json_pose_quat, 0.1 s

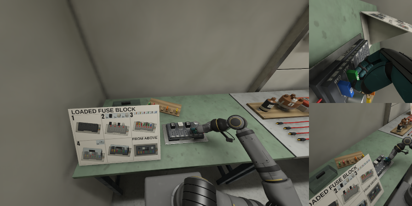R 362 -130 62, 53 5 -85, -7 100 1, 16, tips 12 25 104, 17 54 105, 4 54 105. Base. Camera 23 151 595, 75 -7 -65, -9 -100 0
{"arm": {"position": [0.362, -0.130, 0.062], "rotation": [0.277, -0.032, 0.960, 0.014], "gripper": 0.016, "thumb": [0.012, 0.025, 0.104], "index": [0.017, 0.054, 0.105], "middle": [0.004, 0.054, 0.105]}, "base": [0.000, 0.000, 0.000]}

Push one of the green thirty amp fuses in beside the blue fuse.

{"arm": {"position": [0.378, -0.118, 0.085], "rotation": [0.278, -0.020, 0.960, 0.011], "gripper": 0.019, "thumb": [0.012, 0.021, 0.104], "index": [0.017, 0.054, 0.106], "middle": [0.003, 0.054, 0.105]}}
